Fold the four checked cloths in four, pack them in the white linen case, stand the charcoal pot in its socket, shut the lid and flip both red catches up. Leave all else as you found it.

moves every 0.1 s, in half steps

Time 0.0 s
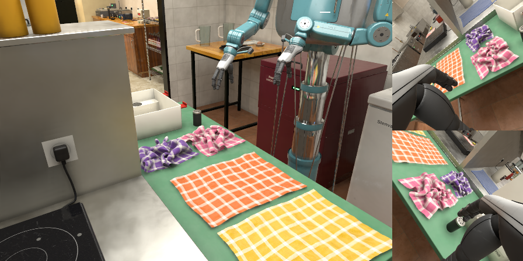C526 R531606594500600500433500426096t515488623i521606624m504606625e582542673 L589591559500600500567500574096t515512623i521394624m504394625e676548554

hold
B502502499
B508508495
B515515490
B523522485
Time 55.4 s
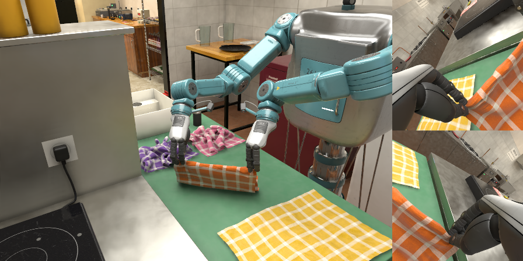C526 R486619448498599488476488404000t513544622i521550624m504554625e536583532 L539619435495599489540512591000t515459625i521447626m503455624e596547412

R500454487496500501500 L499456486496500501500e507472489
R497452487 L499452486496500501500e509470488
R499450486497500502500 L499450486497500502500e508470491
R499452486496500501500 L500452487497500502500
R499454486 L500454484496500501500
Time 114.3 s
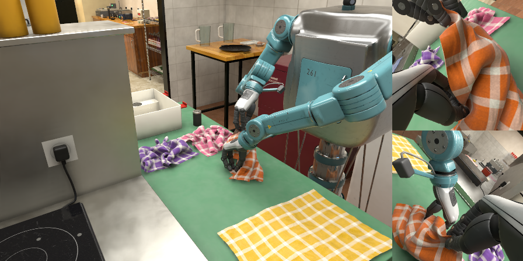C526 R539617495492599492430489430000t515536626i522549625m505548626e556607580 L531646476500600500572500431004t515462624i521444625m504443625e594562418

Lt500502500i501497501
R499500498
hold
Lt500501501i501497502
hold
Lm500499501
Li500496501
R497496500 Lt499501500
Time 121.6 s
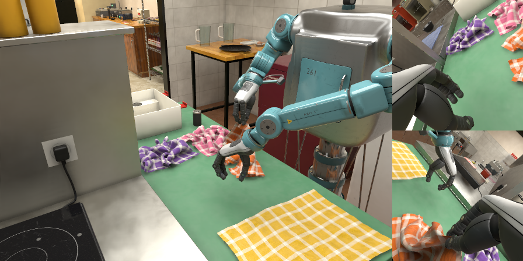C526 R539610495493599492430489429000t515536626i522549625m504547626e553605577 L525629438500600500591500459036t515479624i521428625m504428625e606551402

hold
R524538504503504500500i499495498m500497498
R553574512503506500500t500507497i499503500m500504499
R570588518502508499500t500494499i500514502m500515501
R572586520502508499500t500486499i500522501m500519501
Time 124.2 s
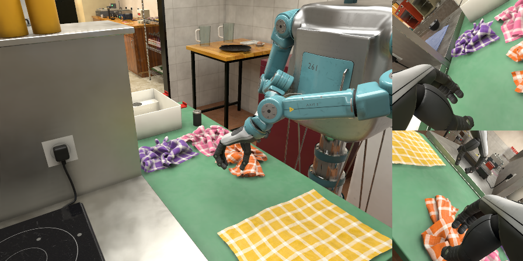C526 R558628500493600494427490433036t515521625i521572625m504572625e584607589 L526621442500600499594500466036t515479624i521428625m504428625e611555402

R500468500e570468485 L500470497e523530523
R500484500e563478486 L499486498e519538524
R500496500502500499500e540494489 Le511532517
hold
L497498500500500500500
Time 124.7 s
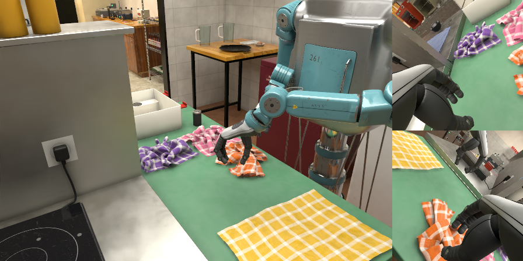C526 R558624500493600494427491433036t515521625i521572625m504572625e597603586 L526617442500600499594500467036t515479624i521428625m504428625e615562407

R500500500
hold
R494498505 L501500504500496500500
R474494513502496499500 L501504514500486500500
R456492519503492498500 L501508524500476500500
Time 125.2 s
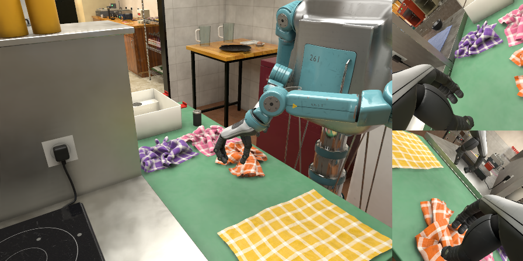C526 R556623502494600495427492432036t515521625i521572625m504572625e595602587 L526617443500600499596499471036t515479624i521428625m504428625e615563407

R449490522503490498500 L501510530501472502500
R451490521503490498500 L502510529501472502500
R454490519502490496500 L502510529500472500500
R454492519502492496500 L502510529500472500500
R454494519503492498500 L502512529500474500500
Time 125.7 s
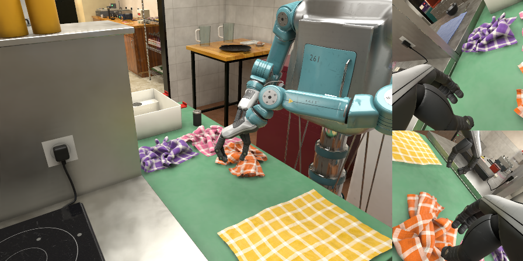C526 R543621507497600497433496426036t515521625i521572625m504572625e581600591 L526620451500600500600500496036t515479624i521428625m504428625e613568412

R454494516503490498500 L504514530500474500500
R454494516503490498500 L504514530500472500500
R456496515503492498500 L505514529500472500500
R457498513503490498500 L505514529500472500500
R457500511502490499500 L504516530500472500500
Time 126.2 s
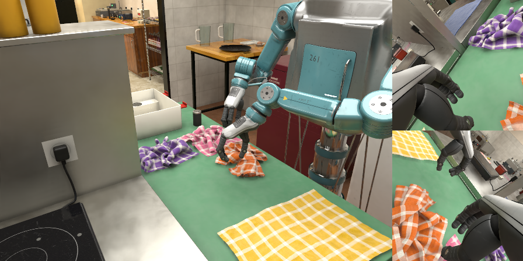C526 R532620511500600500440500420036t515521625i521572625m504572625e570596594 L527623459500600500598500521036t515479624i521428625m504428625e611575420

R457500511500490500500 L505518532500472500500
R457500511500490500500 L506518531500472500500e487516536
R457500511500490500500 L506520531500472500500
R459500509500490500500 L504520530500472500500
R459498507498490501500 L506522533500474500500
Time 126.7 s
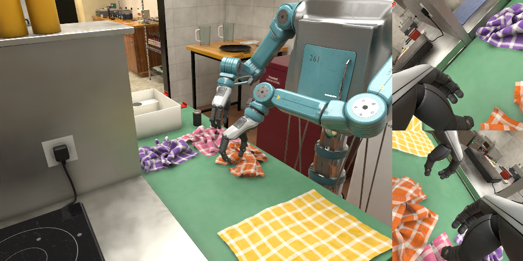C526 R520620514500600500448500414036t515521625i521572625m504572625e563591597 L529628467500600501589500546036t515479624i521428625m504428625e607579430

R459500507500488500500 L508522532500474500500
R461500505500488500500 L508524532500472500500
R462500504500490500500 L506524533500472500500e486508550
R462500504500490500500 L507524535500472500500e482500545
R467500503500490500500 L507520528500476500500e482496535
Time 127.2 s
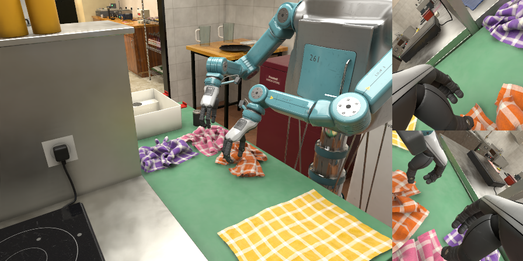C526 R510620515500600500457500410036t515521625i521572625m504572625e556588597 L531635476500600501574500567036t515479624i521428625m504428625e604582443

L503512513e489496519
L500504503500496500500
hold
R500500500
Lt500498500i500501500m500501500
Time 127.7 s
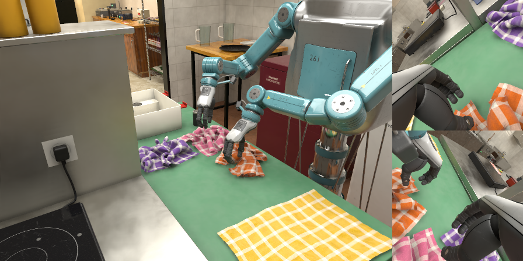C526 R508620515500600500459500409036t515521625i521572625m504572625e555587596 L531636477500600501570500571036t515479624i521428625m504428625e603582445

L499506498499498498500t500495500i500504500m500504500
L498514494499494498500e494494502
L497518492498494501500t500496500i500504500m500504500e491492502
L497520492498492501500t501496499m500501500e492494503
L496520495t500501500i500501500
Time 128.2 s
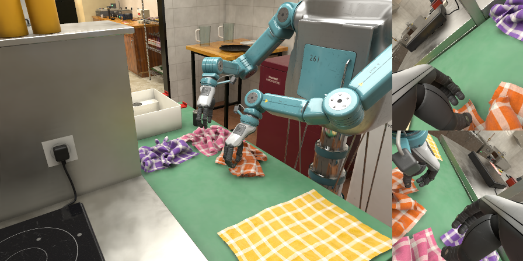C526 R508620515500600500459500409036t515521625i521572625m504572625e555587596 L530640476500600500566500575025t515472624i521433625m504433625e602581446

L499520498500496500500t500497500i500502500m500501500
L500520500t501490498i500507498m500504499
L500520500t500501500i500499500m500499500
L500514500t500495499i500504499m500502500
Lt499504501i500497501m500500501
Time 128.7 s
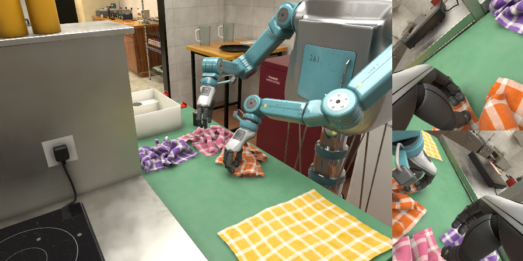C526 R508620515500600500459500409036t515521625i521572625m504572625e554587596 L530645476500600500565500576018t515468623i521437624m504434625e602582448

hold
Lt500504501
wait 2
L500502500
hold
L500504500
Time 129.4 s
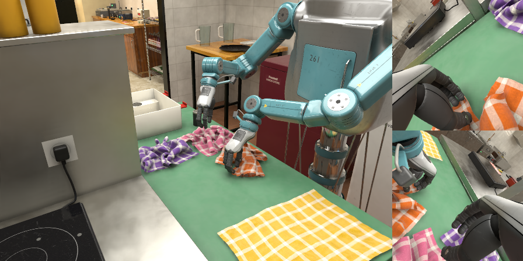C526 R508620515500600500459500409036t515521625i521572625m504572625e554587596 L530645476500600500565500576023t515472624i521434625m504435625e602582449

L500504500
L500504500
L500504500
L500506500
L500506500
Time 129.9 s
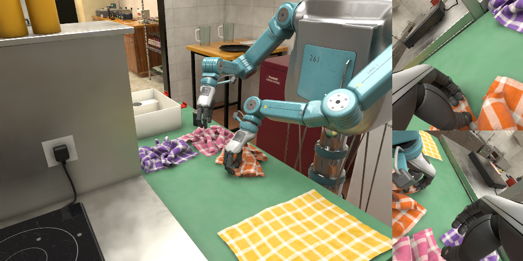C526 R508620515500600500459500409036t515521625i521572625m504572625e554587596 L530646476500600500566500576023t515472624i521434625m504435625e602582449

L500506500
Lm500499500
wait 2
Lt501496500i500504500m500505500
hold
Li500505500m500505500
Lt500496500i500505500m500505500
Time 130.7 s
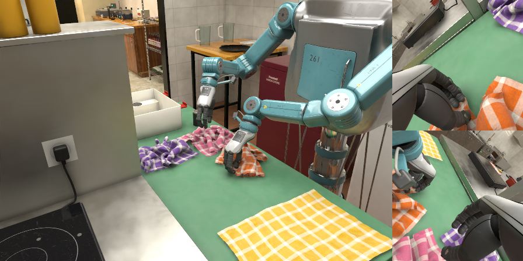C526 R508620515500600500459500409036t515521625i521572625m504572625e555587596 L530646476500600500566500575015t515469624i521438625m504439625e602582449

L500504497i500505500m500505500
Lt500497500i500505500m500505500
Lt500496500i500505500m500505500
Lt500496500i500506500m500505500
L502506499t500496500i500506500m500505500
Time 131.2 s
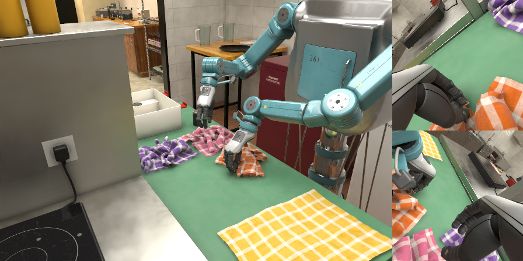C526 R508620515500600500459500409036t515521625i521572625m504572625e554587596 L530646476500600500566500575003t515464624i521445626m504447625e602582449

Lt500496500i500506499m500505500
Lt500496500i500507498m500505500
Lt501495500
Lt501494499i499504499m500502499
Lt502487496i498508497m500505497
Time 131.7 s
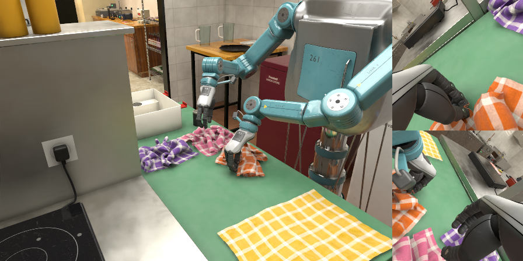C526 R508620515500600500459500409036t515521625i521572625m504572625e554587596 L530646476500600500566501575000t515463625i522450626m504450626e602582449

L502506499t502481493i498513495m501507496
hold
L502506496
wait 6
L500508497
hold
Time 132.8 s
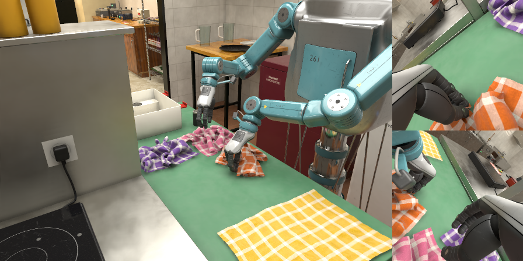C526 R508620515500600500459500409036t515521625i521572625m504572625e554587596 L530646476500600500566500575000t514462625i522451625m505451626e602582449

L502506499
hold
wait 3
L499488496
L497476492499502498500
L494470489500504500500
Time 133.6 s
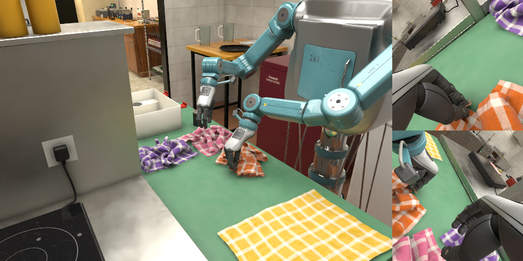C526 R508620515500600500459500409036t515521625i521572625m504572625e554587596 L529643475500600499566500575000t514462625i522451625m505451626e602582448

L494474489500504500500e491484479
L491480489500504500500e488478479
L490486487502504499500e488480481
L489492486502506499500
L489494483500508500500
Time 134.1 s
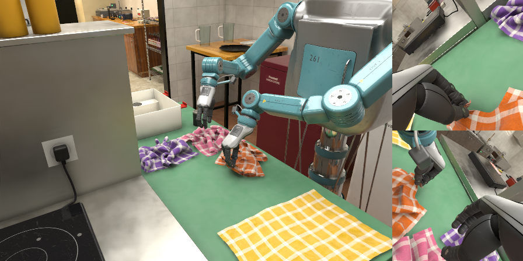C526 R508620515500600500459500409036t515521625i521572625m504572625e555587596 L527639472501600500570500572000t514462625i522451625m505451626e600578443

L487496480500510500500
L484498477500510500500
L481498476500508500500
L482498474500508500500
L479498470500508500500
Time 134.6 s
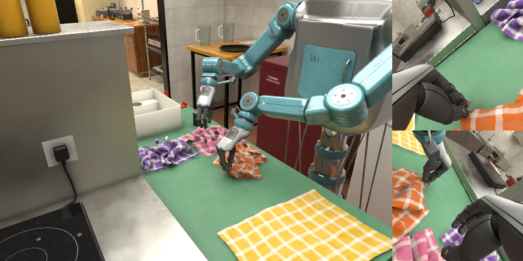C526 R508620515500600500459500409036t515521625i521572625m504572625e555587596 L523638466501600500575500566000t514462625i522451625m505451626e599576439

L479500470500508500500
L486500483
L495500494
hold
hold
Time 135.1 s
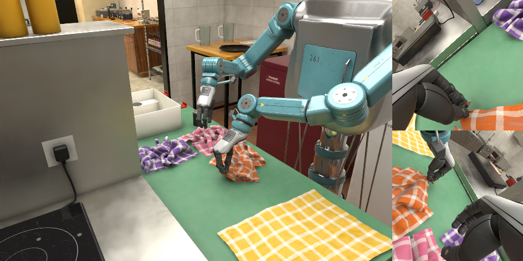C526 R508620515500600500459500409036t515521625i521572625m504572625e555587596 L520638462501600500577500564000t514462625i522451625m505451626e599575438

hold
R500500497 L500500497
R497504490500504500500 L505498483500504500500
R494508479500506500500 L508496468500506500500
R492510473500508500500 L508494458500506500500e515492458
R492510473500508500500 L508494458500506500500e515490458
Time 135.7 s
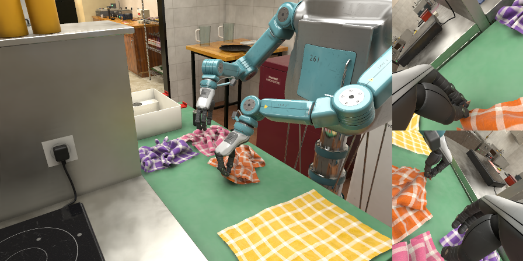C526 R507621512500600500456500410036t515521625i521572625m504572625e554589592 L522637457500600500579500561000t514462625i522451625m505451626e601574432

R492510473500508500500 L508494458500506500500e517492461
R490510475500508503500 L509494460500506500500e520494464
R493510475500508503500 L508494458501506502500e520494464
R493510475500508500500 L508496458500508500500e520492467
R492510473500508500500 L509496460500508500500e520492467
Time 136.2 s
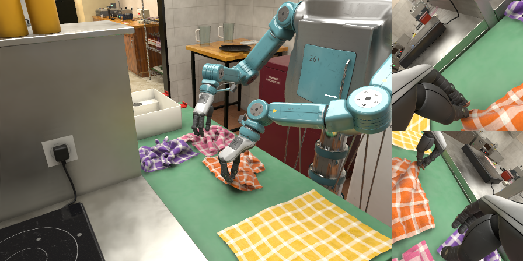C526 R505624505500600500449500414036t515521625i521572625m504572625e554591585 L524636446500600500583500556000t514462625i522451625m505451626e606572422

R492510473500508500500 L509496460500506500500
R493510475500508500500 L509496460500506500500
R493508475500506500500 L507494461500506500500
R496506485500504500500 L506496475
R498502494
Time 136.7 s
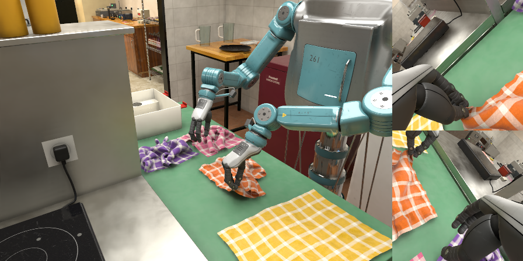C526 R503626499500600500444500417036t515521625i521572625m504572625e553593578 L526635436500600500586500552000t514462625i522451625m505451626e611570415

hold
hold
hold
R504502482500506500500t500502500i500499500m500499500
R506506465500512500500t500507499i500497500m500498500
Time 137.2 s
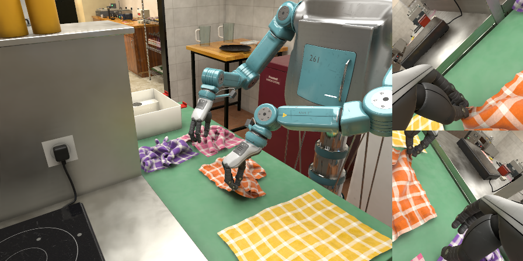C526 R503626497500600500443500418036t515522625i521572625m504572625e553594577 L526635436500600500586500552000t514462625i522451625m505451626e611570415

R507508457500514500500t500503500i500498500
R505510458500514500500t500504500i500498500
R505514461500514500500t500508498i500495499m500496499
R504516463500514500500t500499500i500499500m500498500
R505518468500514500500
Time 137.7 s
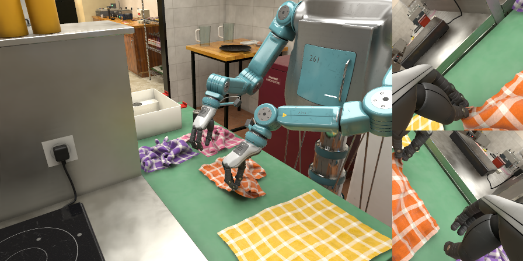C526 R504629487500600500433500426023t515530623i521567625m504568625e556596566 L526635436500600500586500552000t514462625i522451625m505451626e611570416

R504520469500514500500
R503522472498514501500
R503522475498514501500
R503524478500514500500e505500478
R501524476500514500500e492494483
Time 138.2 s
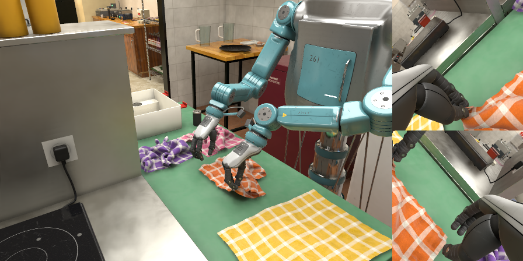C526 R505635479500600500424500435029t515525624i521568625m504569625e559597558 L526635436500600500586500552000t514462625i522451625m505451626e611570416

R501528479500514500500e489492489
R500534484500512500500e491494492
R498536491500508500500e498498494
R500534497500504500500
R502522499
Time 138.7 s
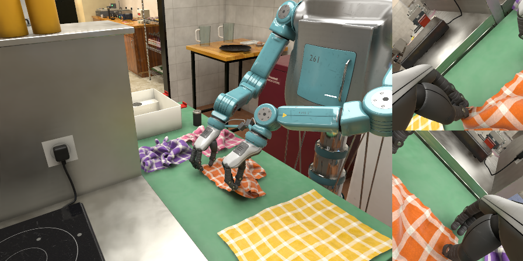C526 R505644476500600500418500442029t515525624i521568625m504569625e557596556 L526635436500600500586500552000t514462625i522451625m505451626e611570416

hold
hold
hold
R500502503
R498504501
R500506500
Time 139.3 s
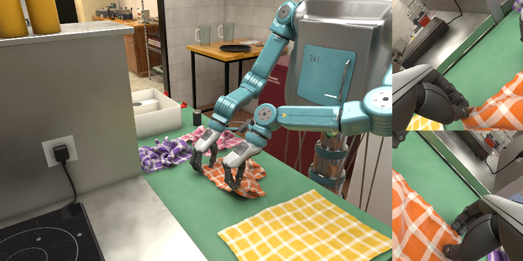C526 R505645476500600500418500442029t515525624i521568625m504569625e558597556 L526635436500600500586500552000t514462625i522451625m505451626e611570416

R500506500
R500506500
R500506500
R500506500
hold
R500508500
hold
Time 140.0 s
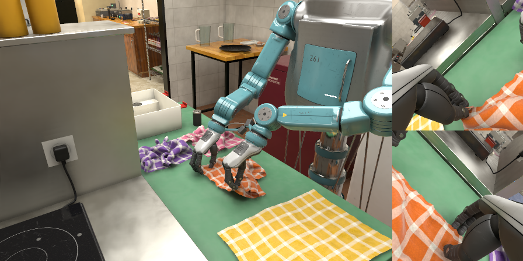C526 R505646476500600500418500442030t515524624i521568625m504569625e558597555 L526635436500600500586500552000t514462625i522451625m505451626e611570416

hold
Rt500503500i500498500m500497500
R501506502t500505500i500495500m500495500
Rm500495500
Rt500505500i500495500m500495500
Rt500505500i500495500m500495500
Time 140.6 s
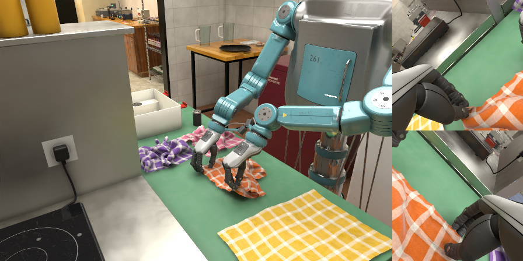C526 R505646476500600500418500442020t515528624i521563625m504563625e558597555 L526635436500600500586500552000t514462625i522451625m505451626e611570416

Ri500495500m500495500
Rt501505500i500495500m500495500
Rt501505500i500495500m500495500
Rt501505500i500495500m500495500
Rt500505500i500495500m500494500
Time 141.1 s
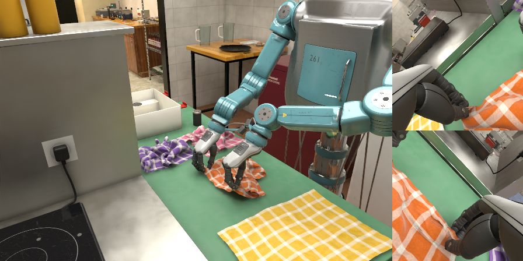C526 R505646476500600500418500442007t515534625i521556626m504555626e558597555 L526635436500600500586500552000t514462625i522451625m505451626e611570416

Rt500505500i500494500m500494500
Rt500506500i500494500m500494500
Rt500502499i500493498m500494499
Rt501509497i499493498m500496498
Rt501516495i499490497m501494497
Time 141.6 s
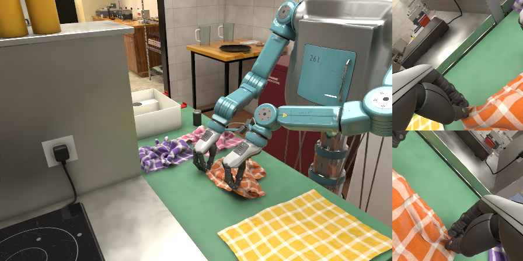C526 R505646476500600500418500442001t515534625i521550626m504550626e558597555 L526635436500600500586500552000t514462625i522451625m505451626e611570416

Rt502522493i498488495m501493496
Rt502521493
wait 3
R502508503
hold
hold
